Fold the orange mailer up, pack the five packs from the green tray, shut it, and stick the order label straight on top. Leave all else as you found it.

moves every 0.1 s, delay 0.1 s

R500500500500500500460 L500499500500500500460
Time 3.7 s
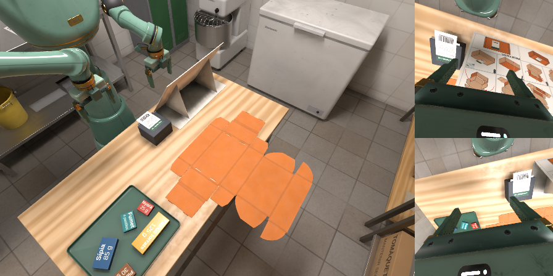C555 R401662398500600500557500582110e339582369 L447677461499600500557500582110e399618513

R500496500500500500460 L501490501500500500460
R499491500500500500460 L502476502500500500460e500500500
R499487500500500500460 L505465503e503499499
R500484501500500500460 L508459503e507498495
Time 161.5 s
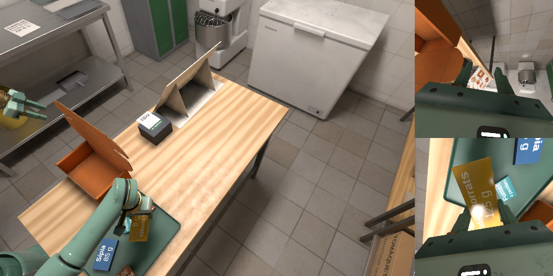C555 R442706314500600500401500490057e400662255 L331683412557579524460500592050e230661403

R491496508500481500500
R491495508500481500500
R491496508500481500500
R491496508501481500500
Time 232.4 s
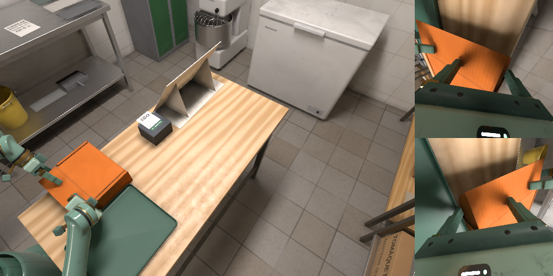C555 R385718328458577549431439538099e392713241 L348718352552583481436553556100e259654398

R500501500497500495500 L499498500504500505500
R501500499496500494500 L499497500504500506500
R500500499496500495500 L499497501503500505500
R500501499497500496500 L499499501503500504500
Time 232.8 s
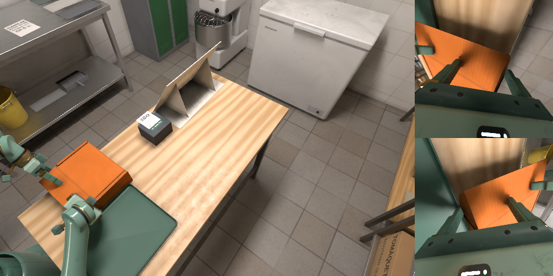C555 R385717328463582545427445541100e394710242 L348717352546588485433545559100e262650396

R500503500497500496500 L499500501503500503500
R500504500 L499502500502500502500
R500504500498500498500
L500502500501500501500
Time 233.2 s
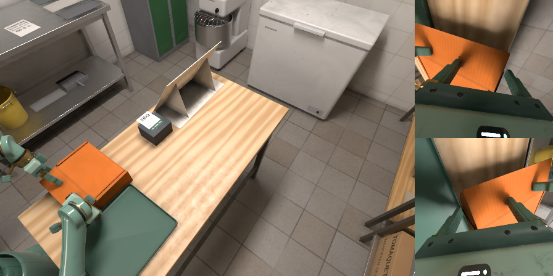C555 R385717327466584543426448542100e394709242 L348717352543589488431541560100e264649395

L500501500
L500501500500500501500
hold
hold
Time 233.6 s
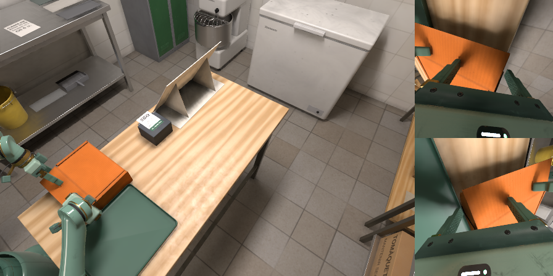C555 R385717328466584543426448542100e394709242 L348717352543590488431541560100e264648395

R504489505495500493500e507485515
R509476511491501487500e513467527
R510471520492503483500e511462533
R508474526495504482500
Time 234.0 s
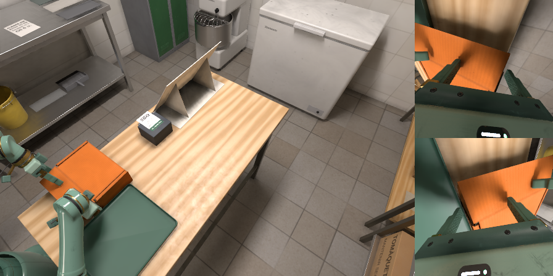C555 R388711331477591536420461547100e398698252 L348717352543590488431541560100e264649395

R506479531497505482500
R506483535497506483500
R506488542498506484500
R506494547500505486500e482493547
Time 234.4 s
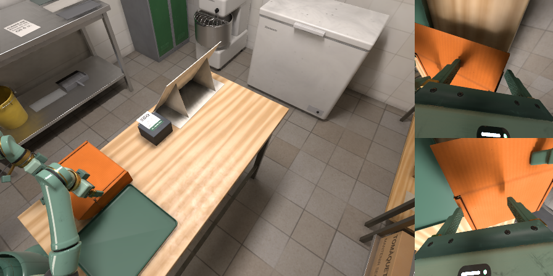C555 R391702345504595531417486555100e396687269 L348717352543590488431541560100e264649395

R505500547501503489500e478501545
R505505544501502491500e477504539
R504513531501502494500e482509525
R502519516501501497500e489514511
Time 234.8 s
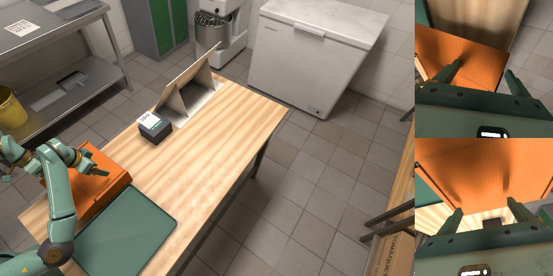C555 R393703364520593530419499558100e387688285 L348717352543590488431541560100e264649395

R501517506
R500512501 L499502499
R499506500 L494506495503499501500
L490510491506498503500
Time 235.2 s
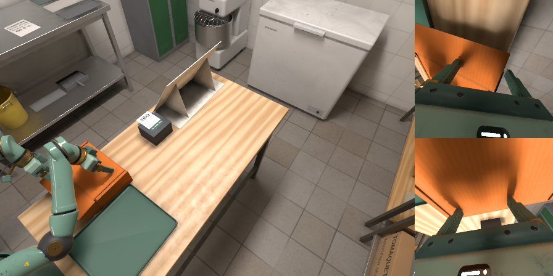C555 R394708367523593531419500559100e386691286 L347717352543590490431540560101e264648395

L491514492510498506500
L495517496512498509500
L501517502514497511500
L505517507514496511500
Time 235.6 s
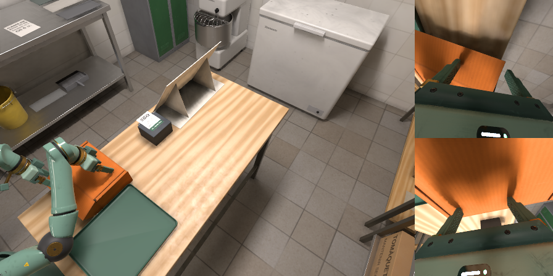C555 R394708367523592531419500559100e386691286 L345721350537593503426527562100e273642388

L509515511513496510500
L512514515511496508500
L514511516509497505500
L513506517506498502500
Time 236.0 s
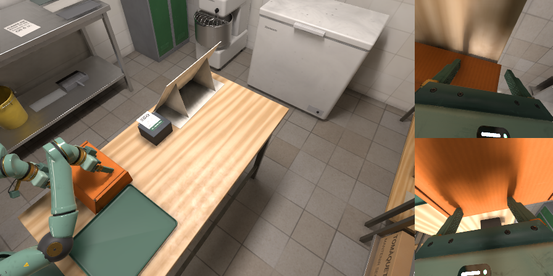C555 R394708367523592531419500559100e386691286 L349726354526594520422509561100e283641381

L508503512503498501500
hold
hold
hold
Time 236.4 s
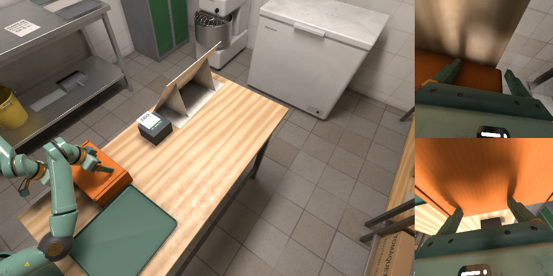C555 R394708367523592531419500559100e386691286 L351727357524594523421505561100e284642380

R500490498499499501460 L491489494500499497460
R501476496499498501460 L482477487499499494460
R500475495500492500460 L479464489501494492460
R500486496500486500460 L481457496503488491474
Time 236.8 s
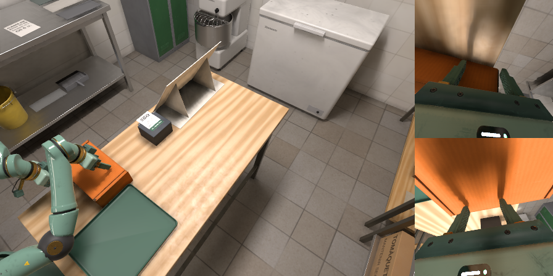C555 R394702366522593531418500557060e387686286 L346721354529593523421510560059e277634380

R502493496501483501460 L485457505504485491500
R502494496501482500472 L487461512505486491500
R501494495501482500500 L489471515509494497500
R501494495501482500500 L491482516513502503500e493491495
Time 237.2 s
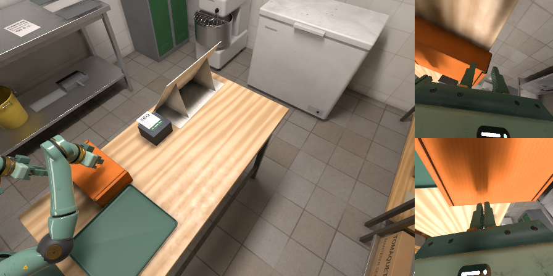C555 R395698365513592536406500534000e389687283 L340703357536586536412517545035e268621375

R503495494501483500500 L494491518515507506500e499501502
R502495494500483500500e501504498 L495494520515508507500e499503504
R501494494500483499500 L494495522515508507500e499507508
R501494494501482499500 L494495523516509507500e498508509
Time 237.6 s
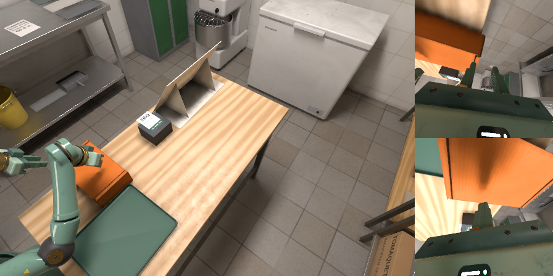C555 R396696362503592539400499508000e389689282 L338699366533580550417499556035e267623377

R502495494501482500500 L494496523516509507500
R502495494500482500500 L495496523516508507500
R502493494501483500500 L495496522515508507500e497504506
R501494493501484500500 L494496522515509507500e496512513
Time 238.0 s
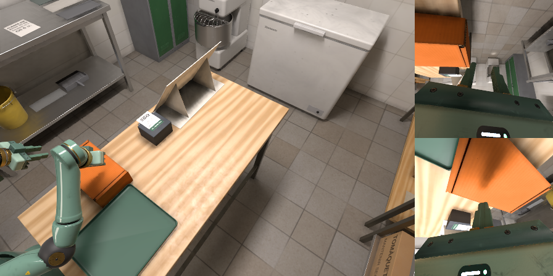C555 R397694360492591540402500480000e390688281 L336697376533570564427476564035e265625380

R500498496500490500500 L494496523515509506500e495512512
R500499499 L495496523516508506500e495507508
L495495522516508507500
L495496521515508507500
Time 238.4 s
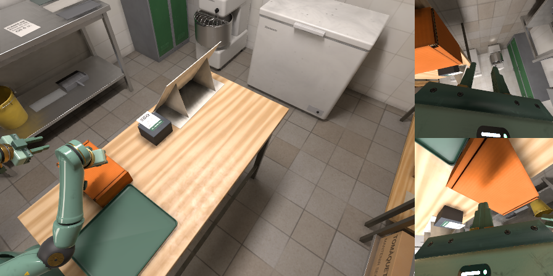C555 R397693358487591539405500468000e390687281 L333696386536558574439455565035e262629384

L495496521515509506500e490515515
L495495522515509506500e488519517
L495495522515508507500e487515514
L495496521516508507500e487513512
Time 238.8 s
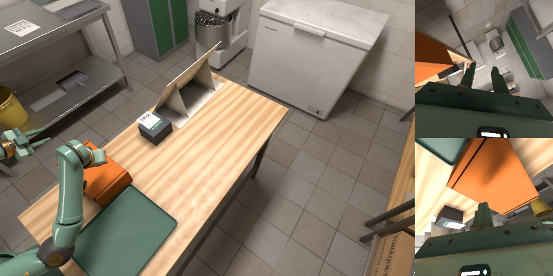C555 R397693358487591539405500469000e390687281 L331694396541544580453435560035e257635390

L495495521516509506500e482519515
L495495521515509506500e478523517
L495496521515508507500e478526516
L496495520516508507500e475529516
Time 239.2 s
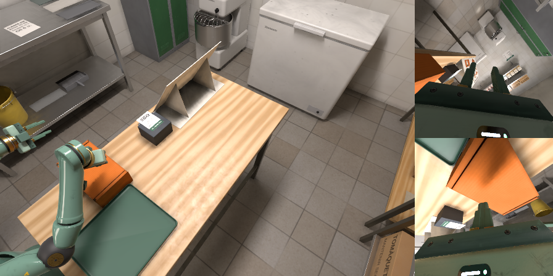C555 R397693358487591539405500469000e390687281 L330692405548530582468419549035e248644397

R500500499 L496495520515509506500e471530514
Re500500499 L496495521515509506500e469527510
L495496520516509506500e469524507
L495496519516509506500e470522504
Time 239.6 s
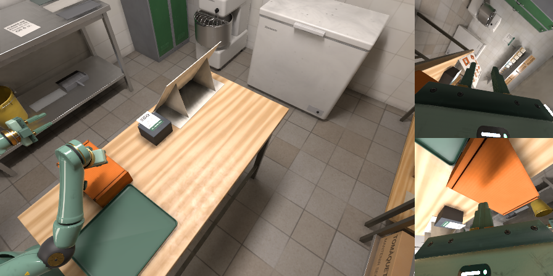C555 R397693358487591539405500469000e390687281 L328690414557517581482407532035e236656402

L496496520515509507500e468520502
L496496520515509507500e468518500
L495496519515509506500e470516498
L496496517514509506500e473514497
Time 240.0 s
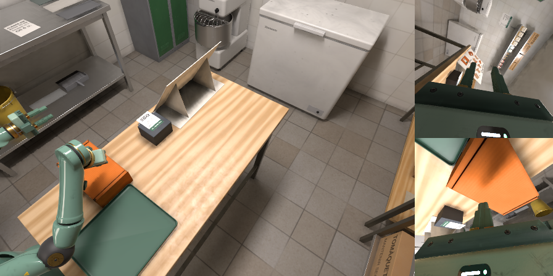C555 R397693358487591539405500469000e390687281 L327689423566505575495401511035e223663402

L498497510509506504500
L499498503
hold
hold
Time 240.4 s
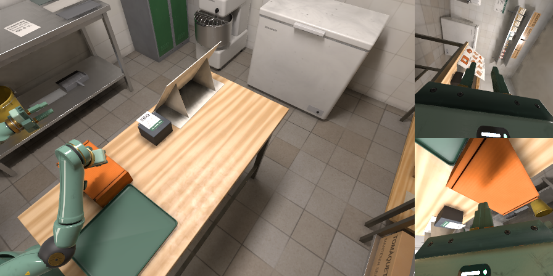C555 R397693358487591539405500469000e391687281 L326688427571500570500400500035e219665401

hold
L500500500 B502506497
B505517491
B508530485
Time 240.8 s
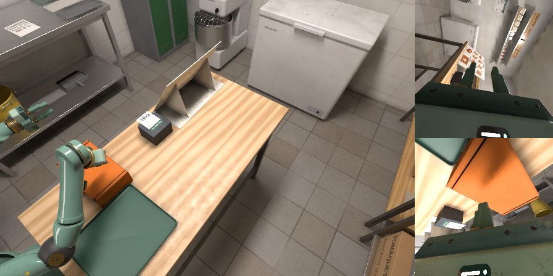C555 R397693358487591539405500469000e389687282 L326688427572500570500400500035e219665405

B510541480
B513549475
B515555471
B516559469
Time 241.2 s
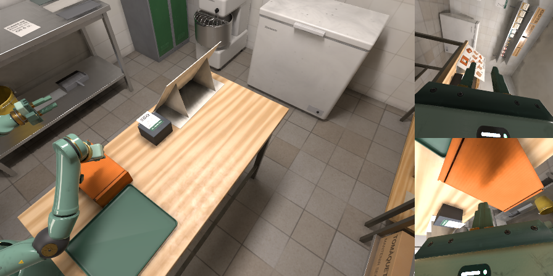C555 R393693366490591540403500476000e380687291 L327688440576500565500400500035e219665426

B516560470
B516559471
B515553473
B513546476
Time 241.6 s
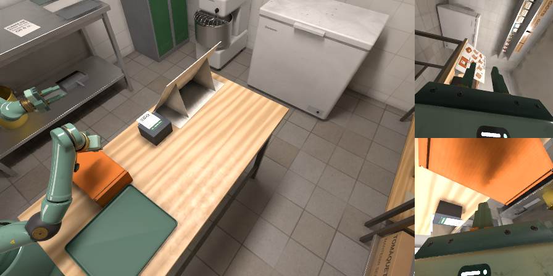C555 R389693378494591540401500485000e370687303 L330688457582500558500400500035e221665451

B510537482
B506526488
B503513494
hold
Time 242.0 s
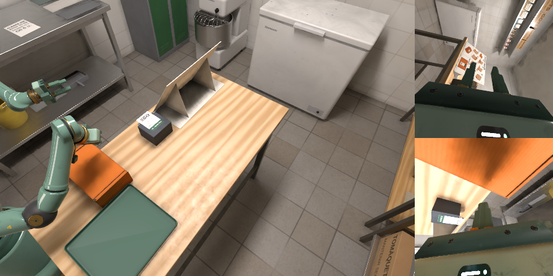C555 R388693384496591540401500489000e365687309 L333689466584500554500400500035e223665463

B502501499
B503502498
B505503497
B507504497
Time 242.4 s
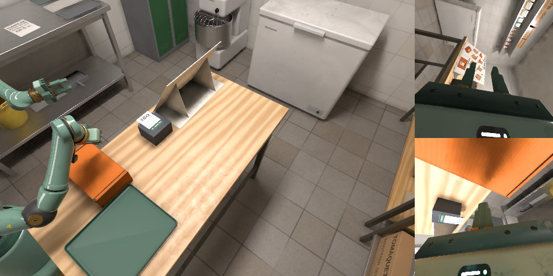C555 R389693384496591541401500490000e366687310 L334688466585500553500400500035e224666465

B508505496
B509507494
B511508493
B513509493
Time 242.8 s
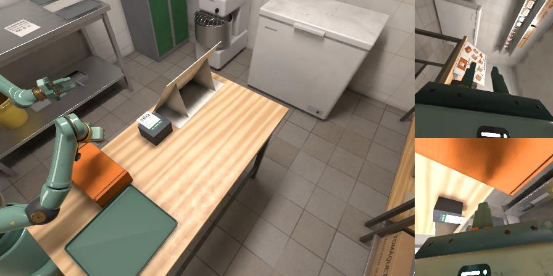C555 R391693386497591541400500492000e368687312 L338688469585500552500400500035e229665470

B514509493
B515510492
B516511491
B517512490
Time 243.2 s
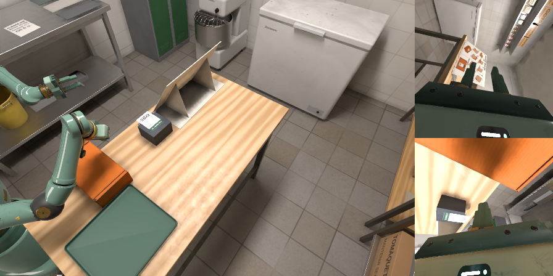C555 R396693389497591541400500494000e371687316 L345688473587500550500400500035e236665477

B518513490
B518513490
B519514490
B520514489
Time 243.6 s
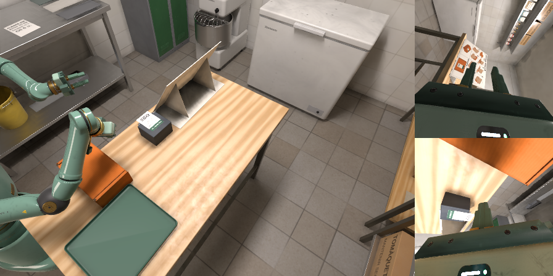C555 R402693393499591541400500497000e374687321 L353688479588500547500400500035e244666486

B520514488
B520514489
B520514489
B521515489
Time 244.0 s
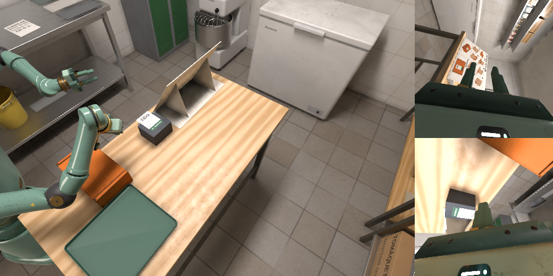C555 R409693397500591541400500501000e378687326 L364688485590500544500400500035e254665495

B521515489
B520514489
B519513489
B519513489
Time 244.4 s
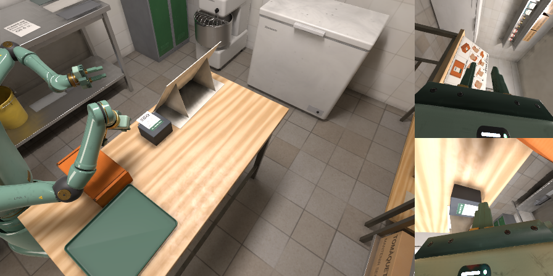C555 R415693401501591541400500504000e383687331 L372688490591500541500400500035e264666504

B518513490
B517512490
B517512491
B516511491
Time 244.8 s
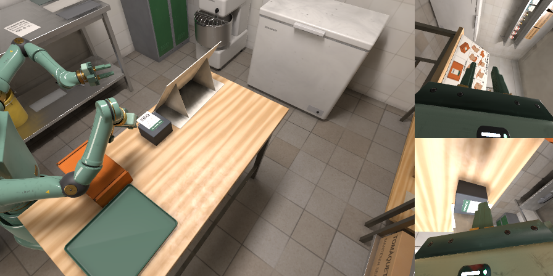C555 R422693405503591541400500507000e387687336 L382688495592500538500400500035e273665512

B514510492
B513509493
B512508493
B511508494
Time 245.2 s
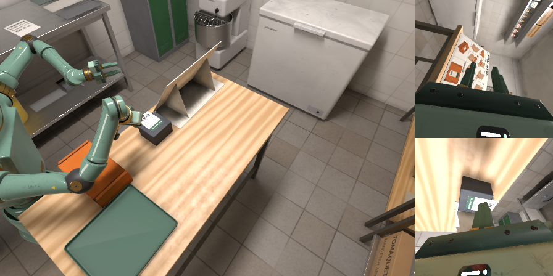C555 R426693407504591541400500509000e390687338 L388688498593500536500400500035e281665518

B509507495
B507505496
B506504497
B505503498
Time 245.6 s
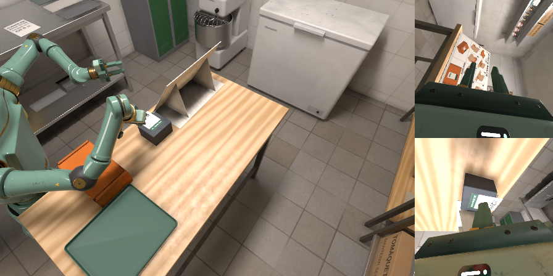C555 R429693408504591541401500511000e392687340 L392688500594500535500400500035e285665521

hold
B501501499
hold
hold
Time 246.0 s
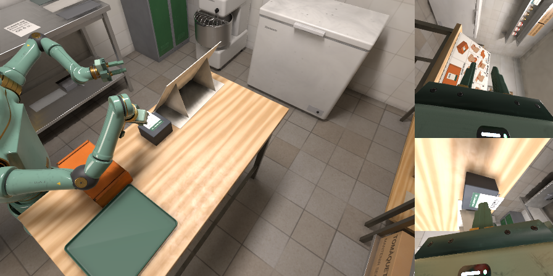C555 R430693408504591541401500511000e392687341 L394688500594500534500400500035e286665522

hold
hold
L506500485500507500500
L514501471500514500500
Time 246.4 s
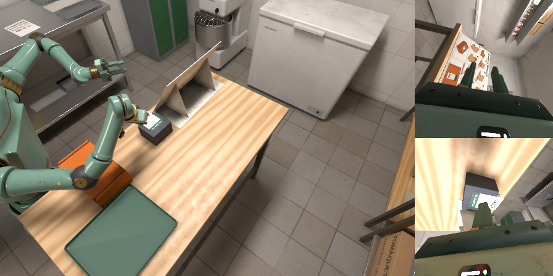C555 R430693408504591541401500511000e392687341 L394688500594500533500400500035e286665521

L517501464500516500500
L516501463500517500500e514494496
L516501461501518500500
L516501462501518500500
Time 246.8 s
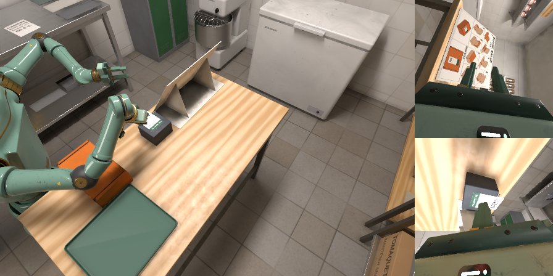C555 R430693408504591540401500511000e392687341 L401689484600500510500400500035e293664520

L516502462500518500500
L515502462500518500500e518500494
L515501462500518500500e519499493
L515501462500517500500
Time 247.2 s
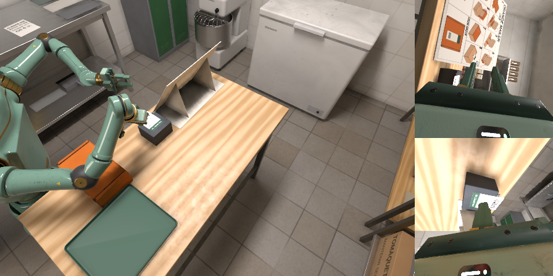C555 R430693408504591540401500511000e392687341 L408690468599500484500400500035e301664517

L514501462500517500500
L514501463500518500500
L514501463500518500500e520516492
L512502464501517500500e520520491
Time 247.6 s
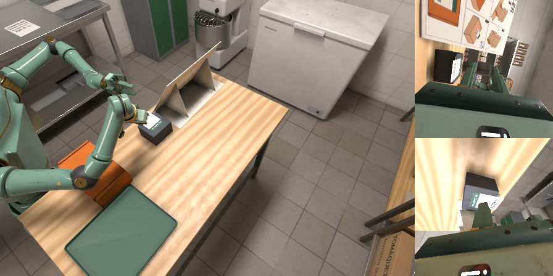C555 R430693408504591540401500511000e392687341 L415691452591500459500400500035e309669514

L510501469501515500500e516525492
L507500476500512500500e512528493
L506501481500509500500e510528493
L504501489500505500500
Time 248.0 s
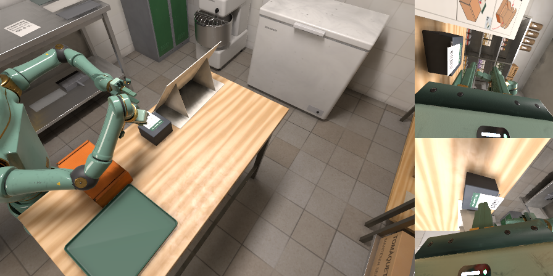C555 R430693408504591541401500511000e392687341 L419692439581500441500400500035e315680511

hold
hold
hold
L498514499500500500495
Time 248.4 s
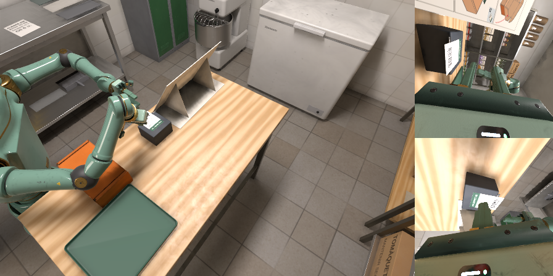C555 R430693408504591541401500511000e392687341 L420692438579500439500400500035e316682510

L496528499
L494536500
L495537499
L502531494
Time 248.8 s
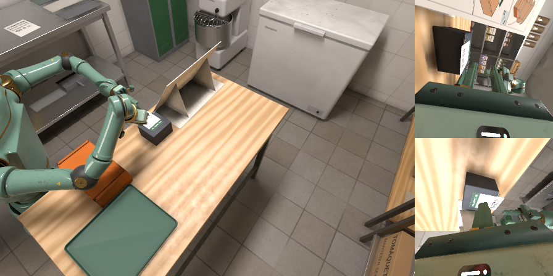C555 R430693408504591541401500511000e392687341 L418704438579500439500400500030e315689509

L510522489
L513512488
L512504490
L507500494
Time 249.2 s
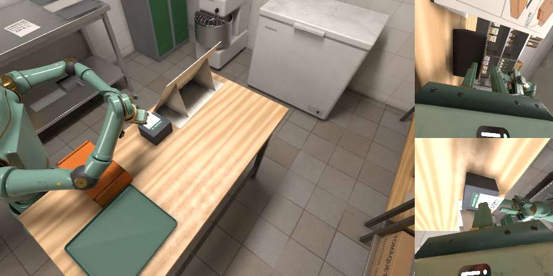C555 R430693408504591540401500511000e392687341 L423713433579500439500400500030e321693504

hold
hold
L500500500500500500470
hold
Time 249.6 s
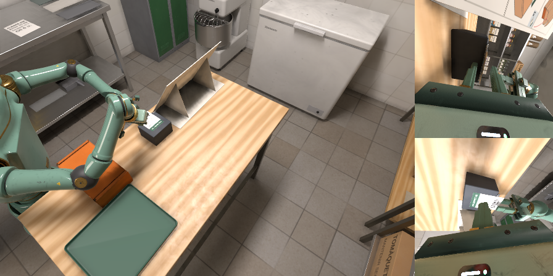C555 R430693408504591541401500511000e392687341 L424713432579500439500400500030e321693504

hold
hold
L499498500
hold
